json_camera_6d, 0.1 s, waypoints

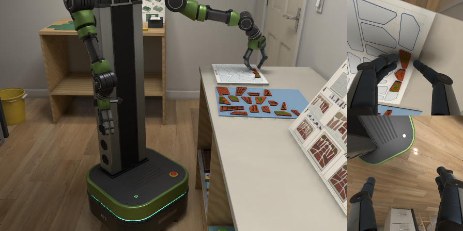R -310 50 1499, 1 96 30, 44 26 -86, 126, tips 0 -75 146, 12 74 147, -12 74 147. L 410 -253 1676, -1 90 43, 99 -6 14, 34, tips 0 26 146, 12 -25 146, -12 -25 147. Base. Camera 1347, 1 -90 -43
{"right": {"position": [-0.310, 0.050, 1.499], "rotation": [0.896, -0.140, 0.421, 0.444, 0.261, -0.857], "gripper": 0.126, "thumb": [0.000, -0.075, 0.146], "index": [0.012, 0.074, 0.147], "middle": [-0.012, 0.074, 0.147]}, "left": {"position": [0.410, -0.253, 1.676], "rotation": [-0.152, -0.428, 0.891, 0.988, -0.060, 0.140], "gripper": 0.034, "thumb": [0.000, 0.026, 0.146], "index": [0.012, -0.025, 0.146], "middle": [-0.012, -0.025, 0.147]}, "base": [0.000, 0.000, 0.000]}

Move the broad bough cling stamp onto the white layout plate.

{"right": {"position": [-0.311, 0.051, 1.499], "rotation": [0.896, -0.140, 0.421, 0.444, 0.261, -0.857], "gripper": 0.126, "thumb": [0.000, -0.075, 0.146], "index": [0.012, 0.074, 0.147], "middle": [-0.012, 0.074, 0.147]}, "left": {"position": [0.400, -0.276, 1.654], "rotation": [-0.153, -0.428, 0.891, 0.988, -0.063, 0.140], "gripper": 0.034, "thumb": [0.000, 0.026, 0.146], "index": [0.012, -0.025, 0.147], "middle": [-0.012, -0.025, 0.147]}, "base": [0.000, 0.000, 0.000]}
